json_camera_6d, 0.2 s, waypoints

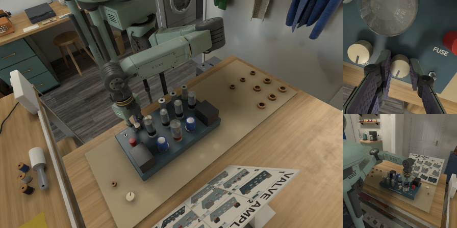R -140 44 721, 12 62 78, -52 71 -48, 25. Base. Camera 655, -12 -62 -77
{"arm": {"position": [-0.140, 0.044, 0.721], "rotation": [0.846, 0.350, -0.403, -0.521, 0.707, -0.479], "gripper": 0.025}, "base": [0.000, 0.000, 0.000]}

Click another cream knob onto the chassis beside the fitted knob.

{"arm": {"position": [-0.140, 0.044, 0.721], "rotation": [0.846, 0.350, -0.402, -0.520, 0.706, -0.481], "gripper": 0.037}, "base": [0.000, 0.000, 0.000]}
